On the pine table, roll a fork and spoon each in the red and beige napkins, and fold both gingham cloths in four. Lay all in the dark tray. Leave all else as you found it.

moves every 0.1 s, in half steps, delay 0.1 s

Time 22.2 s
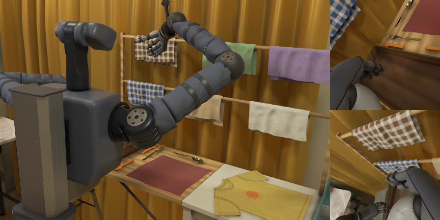C517 R477533596410536525537535586096t515488623i521606624m504606625r487607622l472604602e553540501 L421631624500600500407500464096t515512623i521394624m504394625r487393622l472396602e326575583

R462470491481502589500e519532501
R477466492476500593500e518532499
R490468495473500596500
R499474496466500600500
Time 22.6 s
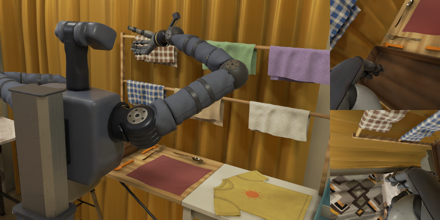C517 R468524594407474526504562578096t515488623i521606624m504606625r487607622l472604602e557547501 L421630624500600500407500464096t515512623i521394624m504394625r487393622l472396602e326575583

R501482496455494601500
R496490495450486599500
R489496493447480595500e504534526
R491498492446478598500e500528527
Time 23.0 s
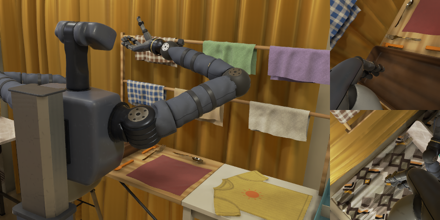C517 R469517594446426541449567554096t515488623i521606624m504606625r487607622l472604602e559554504 L421630624500600500407500464096t515512623i521394624m504394625r487393622l472396602e326575583

R502504501443478607500e500536534
R524542530432480615500e499558544
R541590559425484617500e497580551
R545624566422490614500e496592547
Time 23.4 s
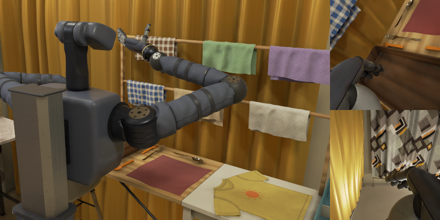C517 R472521597500431572404521519096t515488623i521606624m504606625r487607622l472604602e559562511 L420630624500600500407500464096t515512623i521394624m504394625r487393622l472396602e326575583

R538644557423494611500e493598540
R527656542424500609500e489596533
R518662524427506604500e485594526
R508666506429510597500e479594519
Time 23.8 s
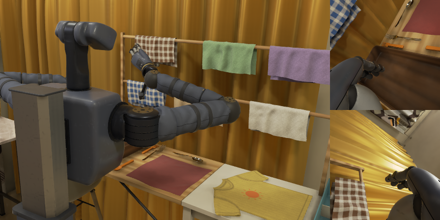C517 R482555611529500596417449525096t515488623i521606624m504606625r487607622l472604602e557583520 L421630624500600500407500464096t515512623i521394624m504394625r487393622l472396602e326575583

R499664490431516590500e477590513
R491658476431520583500e475586508
R487650462433524577500e471582502
R481638449437526569500e474578495
